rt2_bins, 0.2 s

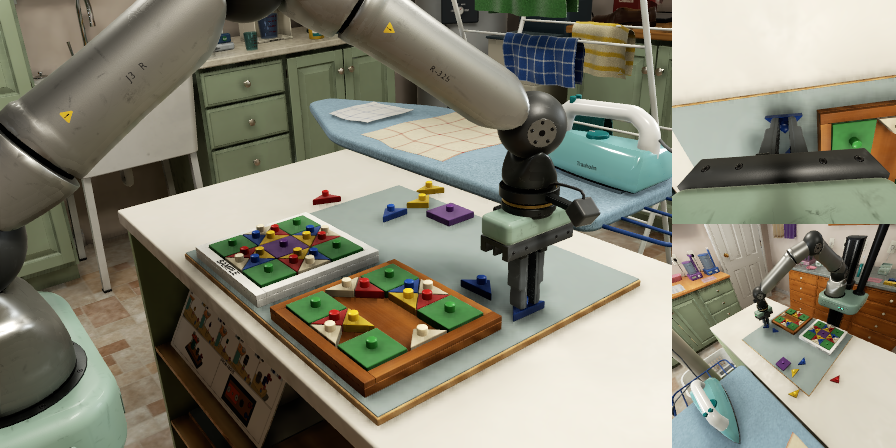R 622 -189 38, 0 -1 -100, -100 5 0, 12. Base. Camera 35 -686 473, 49 78 -40, 83 -56 -7

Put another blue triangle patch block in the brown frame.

0 128 128 128 129 128 128 255 128 128 128
